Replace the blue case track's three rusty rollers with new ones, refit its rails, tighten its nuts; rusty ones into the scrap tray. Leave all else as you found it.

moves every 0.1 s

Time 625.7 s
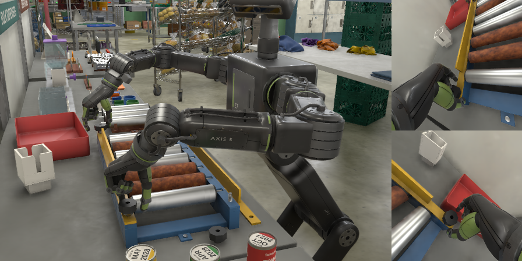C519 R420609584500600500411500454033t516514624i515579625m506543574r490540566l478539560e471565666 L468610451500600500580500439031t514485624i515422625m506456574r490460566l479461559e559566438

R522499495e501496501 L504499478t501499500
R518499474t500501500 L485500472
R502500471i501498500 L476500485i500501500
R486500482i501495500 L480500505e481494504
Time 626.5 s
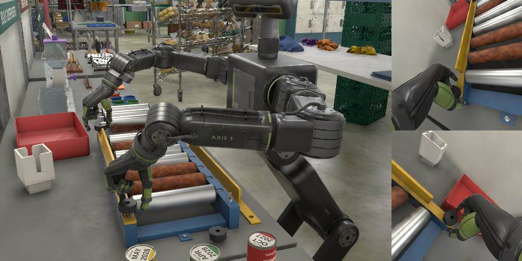C519 R419609583500600500411500454033t516513625i515578625m506543574r490540566l478539560e471564666 L467610452500600500580500439032t514486624i515421625m506456574r490460566l479461559e559565438

R521500495 L503500478
R518500474t500501500e490495484 L485501471
R502500471 L476500485i499501500
R486499482i501496500 L480500504i499503500
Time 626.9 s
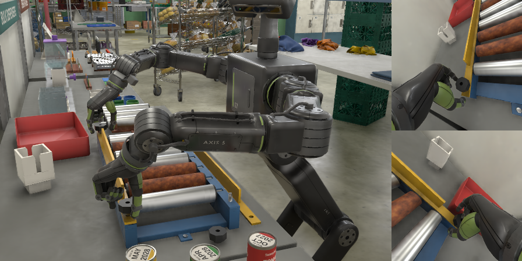C519 R423610575500600500411500453031t515516624i515579625m506543574r490540566l478539560e469563662 L462610444500600500580500439031t515485624i515421625m506456574r490460566l479461559e554566439

R480498508 L498498524i500501500
R484498528 L517497531
R499498532 L526496518
R514499521t493507499 L522497497t504497500
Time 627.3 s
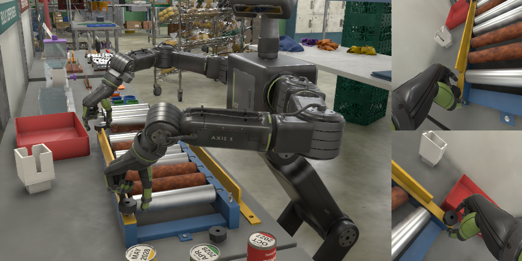C519 R420609584500600500411500454032t516514624i515578625m506543574r490540566l478539560e471564666 L468609452500600500580500439031t515485624i515422625m506456574r490460566l479461559e559566438

R521500495 L503499478t501499500
R518500474t499500500e490495484 L485501471e479497503
R502499471t501499500 L476501485
R486499483 L480500504i499502500
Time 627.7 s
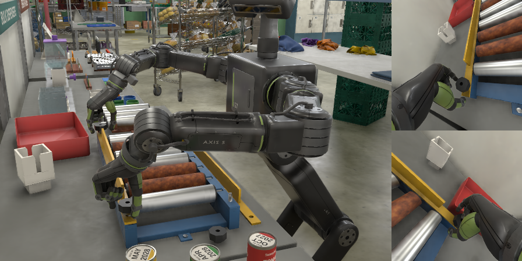C519 R423609575500600500411500453031t515515624i515578625m506543574r490540566l478539560e469563662 L462610444500600500580500439031t515485624i515421625m506456574r490460566l479461559e554565439

R480498508 L499498524
R484498526 L515496530
R498498522 L516496514
R511499505t493508500 L506497494
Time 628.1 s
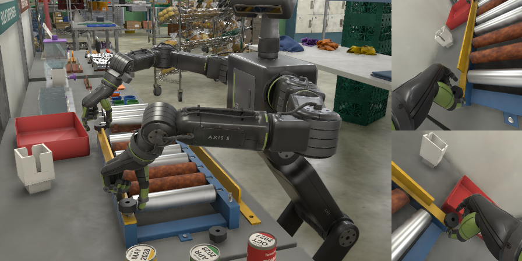C519 R419609581500600500411500454034t517512624i515578625m506543574r490540566l478539560e470564664 L465609451500600500579500439032t514486624i515422625m506456574r490460566l479461559e558566438

R511501496 L499500487
R504500496t499501500
R501499499t501500500
Rt501499500 L502498501
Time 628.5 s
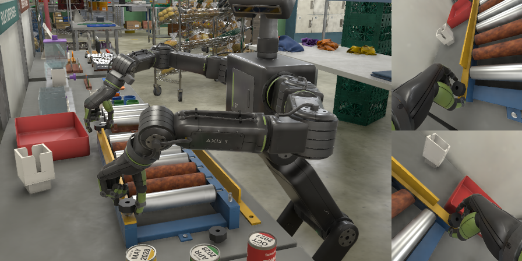C519 R421609579500600500411500453030t515516624i515578625m506543574r490540566l478539560e470564664 L465610448500600500580500439031t515485624i515422625m506456574r490460566l479461559e557566439

hold
hold
R501499502
hold
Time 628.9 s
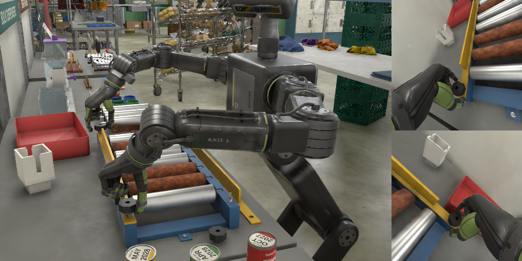C519 R422609580500600500411500453031t515515624i515578625m506543574r490540566l478539560e470564664 L465610448500600500580500439031t515485624i515422625m506456574r490460566l479461559e557566439

hold
hold
Rt500505500i500495500 Lt500495500i500505500
hold
Li500505500
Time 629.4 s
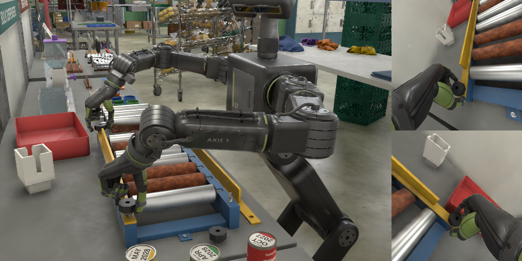C519 R422609580500600500412500453026t515518624i515575625m506543574r490540566l478539560e470564664 L465610448500600500580500439026t515482624i515425625m506456574r490460566l479461559e557566439

Rt500504500i500496500 Lt500496500i500505500
Ri500496500 Li500505500
Rt500504500i500496500 Lt500497500i500505500
Rt500499500i500496500 Lt500501500i500501500
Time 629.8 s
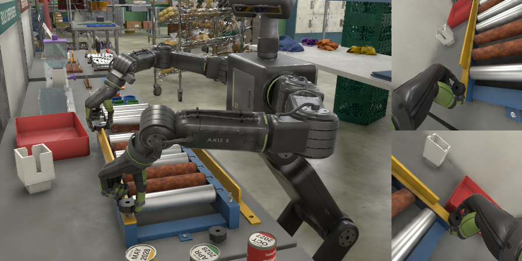C519 R422609580500600500411500453022t515520624i515570626m506543574r490540566l478539560e470564664 L465610448500600500580500439021t515479624i515429626m506456574r490460566l479461559e557566439

Rt500501500i500499500 Lt500496500i501506499
Rt501507499i501494499m500500499r500500499l501500499 Lt501490498i502511497m500500497r500500497l500500498
Rt501513498i501489498m500500497r500500497l501500497 Lt501486497i502515496
R501499501500497500500t501516497i501487497 L501499501500497500500m500500497r500500497l501500497
R501499501500484500500m500500497r500500497 L501499501500481500500t501486497i501515496m500500497r500500497l501499497
R501499501499469500500t501516496i502486496m500500497r500500497l501500498e505503508 L502498501500465500500m500500497r500500497
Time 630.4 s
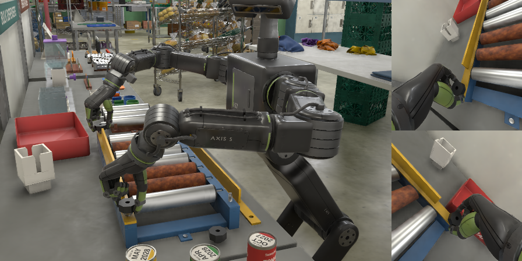C519 R422609580500600500417500445019t515522624i515569625m506543571r490540563l479539557e471565665 L465610448501600500586500449019t515478624i516431625m507456570r490460562l479461556e559566438

R501499501499463500500m500500497l501500498 L502498501500458500500i501514497m500500497r500500497l500500498
R501499502499463500500t501515497m500500497r500500497l500500498 L501498501500457501500m500500497r500500497l500500498
R501499501500463500500m500500497r500500497l500500498 L501498501500458501500
R501499501500462500500 L501499501500458500500i502516496m500500497r500499498l500499498e495493501
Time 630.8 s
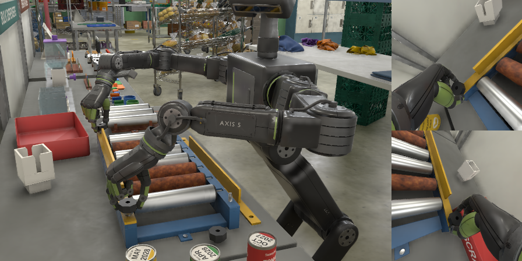C519 R422609580500600500463500407019t515523624i516570625m506543567r491540559l479539554e471567666 L465610448500600500599500516019t515477624i515430625m507456566r491460559l479460553e565565438

R501499501499462500500t500514497m500500497r500501498l500501498 L501499501500457500500
R501499501499459500500 L501498501500453500500t501488497i502515496m500500497r499499498
R500499501500456500500e484503470 L501499501501450500500e469488505
R500499501500455500500m500501498r499501499l500501499 L501499501500449500500m500499498r499499499l500499499
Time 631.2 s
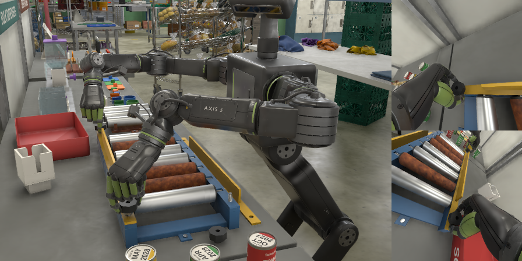C519 R422609580500600500524500403019t515523624i516570625m506543564r491540558l479540552e466570657 L465610448500600501566500575019t515477624i515430625m507456563r490459557l479460552e557561439

R500498501499455500500 L501499501500448500500
R500499502499454500500 L501499502500447499500
R500499502500454500500m500501499r500501499l500501499 L501499502500447499500r500498499l500499499e453493518
R500499501501454501500 L501499502501448500500e456489521
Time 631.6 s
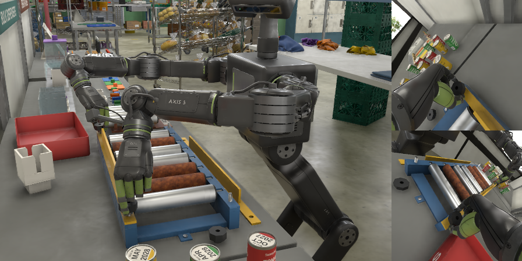C519 R422609580501600499579499439019t515523624i516570625m506545563r490541557l478542551e459571639 L465610448500600500494500600019t516477624i515430625m507455562r490458556l478458551e538557445

R500498501501456501500e494487448 L501498502501450500500e459488523
R500493502500470501500r500501499 L501495502500466499500
R500487502e500483483 L501491502500486500500
R503486507501503501500 L503487501
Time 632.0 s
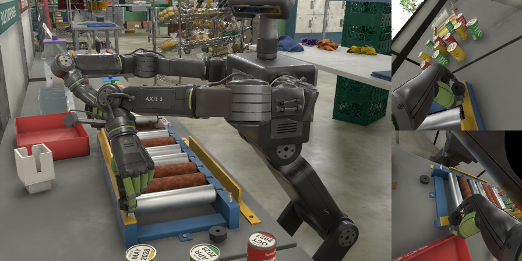C519 R421606580501600499595499469020t515523624i516570625m506545562r490542556l478542551e457565625 L465608448500600501455499589019t516477624i515430625m507455562r490457556l478458551e528554451

R506487513502514501500 L506484499500502500500
R509493522501524501500 L513488495499510500500e516493492
R512498527500532500500 L521496489499519500500e532496484
R514501530500536500500 L529500485500524500500
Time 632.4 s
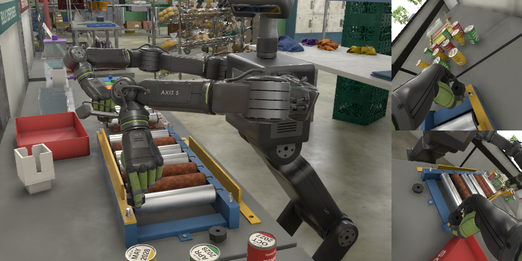C519 R424604587500600500581500441020t515523624i516570625m506545562r490542556l478542551e461564644 L470604445500600500468500595020t516478624i515431625m507455562r490457556l478458551e536552447

R515502529500537500500 L533501483500526500500
R513505524500537500500 L529506485500527500500t499486498
R510510518500536500500e527504545 L522513488500527500500
R505519511500536500500e525504536 L512523493500527500500
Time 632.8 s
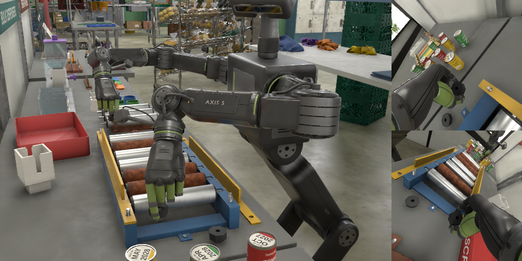C519 R430607598500600500539500408020t515523624i516570625m506545562r490542556l478542551e472566668 L482608438500600500508500600020t514478624i515431625m507455562r490457556l478458551e557557440

R501525504500536500500e522505528 L504530498500527500500
R500529501500536500500 L501533500500525500500
R501529501500536500500 L501530500500523500500
R502524500500531501500 L501521501500517500500
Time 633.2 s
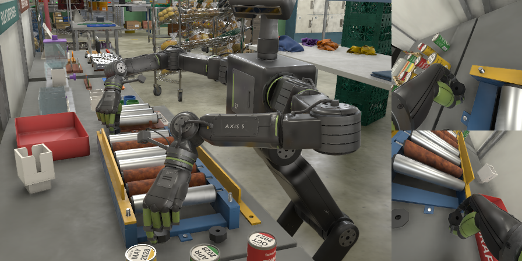C519 R430619599501600500486500401020t515523624i516570625m506545562r490542556l478542551e481569678 L482621437500600500544499590020t514478625i515431625m507455562r490457556l478458551e568564438

R501518500500525501500 L502514501500511500500
R501513500499515500500 L501509500500506501500
R501510501499507500500 L500507500
R500506501 L500504501e499497500
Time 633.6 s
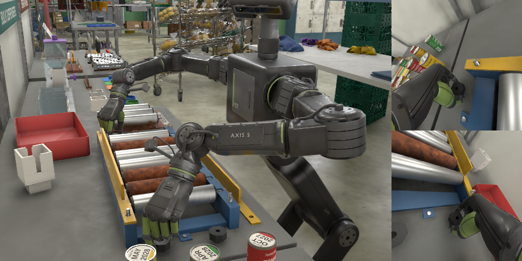C519 R430626599500600499462500408020t515523624i516570625m506545562r490542556l478542551e484570681 L483627437500600501554500584020t514478625i515431625m507455562r490457556l478458551e570566438

R500502501
hold
Lt502486497
hold
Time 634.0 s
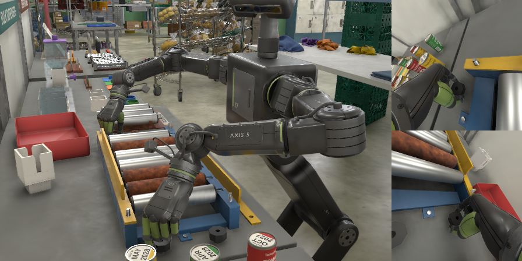C519 R430626599500600499462499408020t515523624i516570625m506545562r490542556l478542551e484570681 L483627438500600500553500585020t514478625i515431625m507455562r490457556l478458551e570565438

hold
R501499500 L501499500
R501499499
L501499500
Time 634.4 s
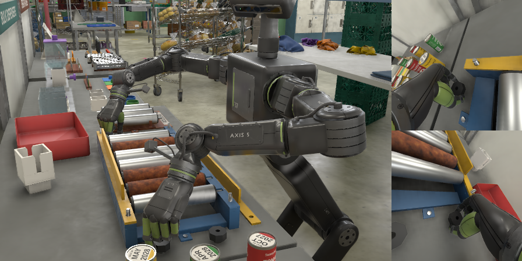C519 R430626599500600499462499408020t515523624i516570625m506545562r490542556l478542551e484570681 L483627437500600500553500585020t515478625i515431625m507455562r490457556l478458551e570565438

hold
L501499500
hold
Rt501508498i501490498 Lt500491498i501509498
R500498500t500501500i500498500 Lt500499500i500501500
Rt500498500i500502500 L501498500t500502500i500498500
R501497501t500497500i500504500 L501497501t500504500i500496500
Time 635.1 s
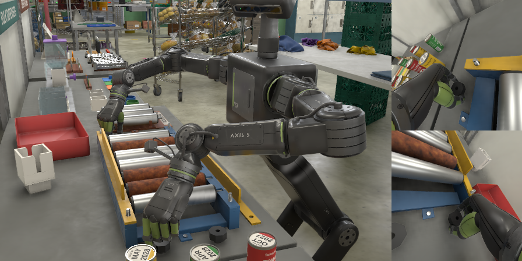C519 R430626598500600499462499408022t515522624i515571625m506545562r490542556l478542551e483570681 L483627437500600501553500585022t515479625i514429625m507455562r490457556l478458551e570565438

R501493501t500492500i500508500m500499502r500499501l500499501 L501492501t500508500i500492500m500500502r500501501l500501501
R501484501t500492500i500508500m500499506r500497503l500500503 L501483501t500508500i500491500m500501506r500501502
R501473500t500494500i500505500r500498506l500499504 L501472500t500505500i500494500m500502507r500502506l501502505
R501460500t500498500m500500506l501497504 L501460500t500501500m500501507r500501504l501501503
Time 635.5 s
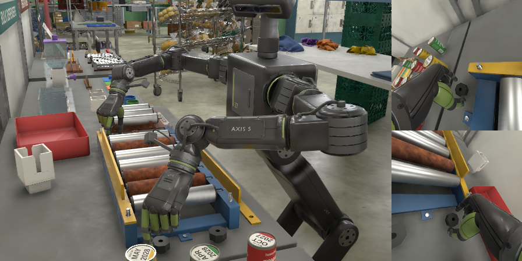C519 R430620598500600499462499408033t515514624i515580625m506544567r490540559l478541553e484568681 L483620437500600501553500585033t515487625i514420625m507456568r490458558l478459552e571564438

R501452497m500500506l501498505 L499453503500501500500i501500500m500500506l501501506
R500452490500502500500r500500502l500500503e494482493 L494453510499504500500r500502503
R500461479500508500500m500499504r500500502l500500503 L487462519499510500500r500502503l500501504
R500477466499519501500r500500502 L479478528499520501500m500500501r500501503l500500502
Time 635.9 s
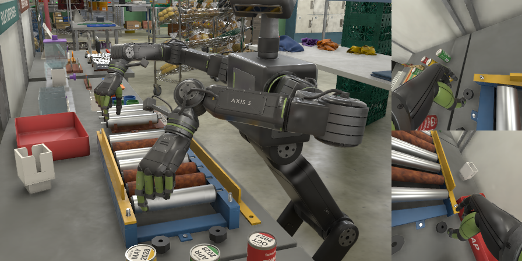C519 R430603595500600499460499409033t515514624i515580625m506544573r490540563l478540558e481562678 L481603440500600500557500582033t515486625i515420625m507457573r490460562l479460558e569560438

R501490455499526502500m500500501r500500502 L474491535498529502500r500500502e490492501
R501497449498528503500r500500502 L471498539498532503500l501500501
R501499448498528503500r500500502 L470500542499532503500r500499502
R502501448497528503500 L469502543499532503500
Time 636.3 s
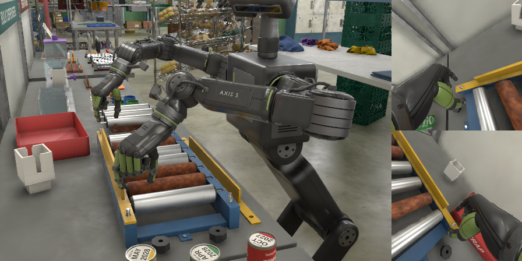C519 R429599573496600498426496433033t515514624i515580625m506544574r490540565l478539559e471555664 L467600458496600498588504547033t515486625i515420625m507457574r490461565l479461560e562557439

R501505454497525503500 L472504538499528503500
R501514467498518502500e483496459 L480514528499520502500
R501520481499511501500e489502473 L489521517499511502500e491503501
R502519494499505500500e494508487 L497520508500505501500
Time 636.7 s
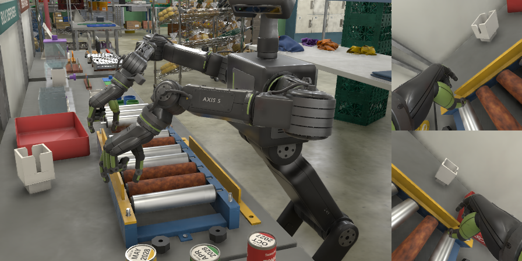C519 R429604557493600497411492455033t515514624i515580625m506544574r490540566l478539559e463553647 L458606469493600498598507518033t515486625i515420625m507457574r490460566l479461560e555557440

R502514500e497508496 L501513503
R501507502e499504498 L501507501
hold
hold
